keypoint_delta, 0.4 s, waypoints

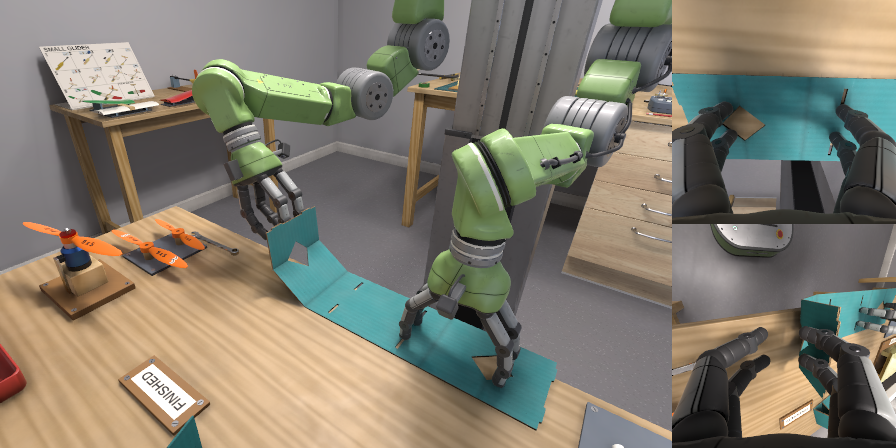R -97 337 607, 38 88 -28, 71 -47 -52, 34, tips 18 -25 147, 18 25 147, -18 25 147, -18 -25 147. L 168 402 388, 0 100 0, -80 0 60, 115, tips 18 66 146, 18 -65 146, -18 -66 146, -18 65 147. Base. Camera 418, 0 48 88, 100 -1 0

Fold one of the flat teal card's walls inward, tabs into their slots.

R547484464496502504503498500t500500500i500500500m500500500r500500500 L500508502509502494501497500t500499501i500500501m500502501r500489503 B500500500
